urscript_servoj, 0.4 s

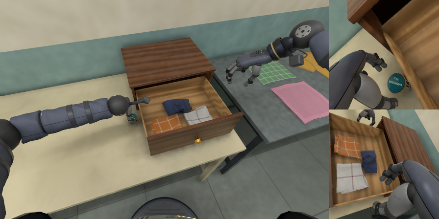R joints 80 60 -75 84 111 -70 -48, 566 -293 245, 0 0 -100, 37 93 0, 45, tips 15 17 124, 24 77 125, 6 77 125, -10 40 66, -21 39 59. L joints 59 41 -85 103 26 -76 88, 551 175 48, 0 0 -100, -96 -28 0, 69, tips 15 -5 125, 24 -88 126, 7 -89 125, -10 -40 66, -21 -39 59. Torso joints 757. Base. Head 0 53. Camera 125 0 641, 61 0 -79, 0 -100 0
servoj([1.3978, 1.0453, -1.3118, 1.4716, 1.9457, -1.2182, -0.8422]) # right
rq_move(136) # right
set_thumb([0.015, 0.017, 0.124]) # right
set_index([0.024, 0.077, 0.125]) # right
set_middle([0.006, 0.077, 0.125]) # right
set_ring([-0.010, 0.040, 0.066]) # right
set_little([-0.021, 0.039, 0.059]) # right
servoj([1.0222, 0.7134, -1.4780, 1.8038, 0.4495, -1.3317, 1.5335]) # left
rq_move(73) # left
set_thumb([0.015, -0.005, 0.125]) # left
set_index([0.024, -0.088, 0.126]) # left
set_middle([0.007, -0.089, 0.125]) # left
set_ring([-0.010, -0.040, 0.066]) # left
set_little([-0.021, -0.039, 0.059]) # left
set_torso([0.757])
set_base([0.000, 0.000, 0.0000])
set_head([-0.0015, 0.9187])

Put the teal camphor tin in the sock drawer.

rq_move(135) # right
set_ring([-0.010, 0.040, 0.065]) # right
servoj([0.9749, 0.6793, -1.4913, 1.7436, 0.3979, -1.2908, 1.5533]) # left
set_index([0.024, -0.089, 0.126]) # left
set_base([0.000, 0.000, -0.0005])
